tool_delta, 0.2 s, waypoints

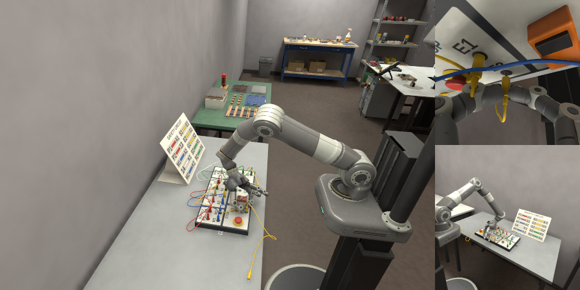R 166 926 953, 38 78 -50, 78 2 63, 4, tips 0 -17 158, 30 126 155, 0 11 161, -30 126 155. Base. Camera 1844, 1 51 86, 100 -2 0

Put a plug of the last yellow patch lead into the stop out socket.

R502500501500500501497t500511493i500501500m500480487r500500500 B500500500
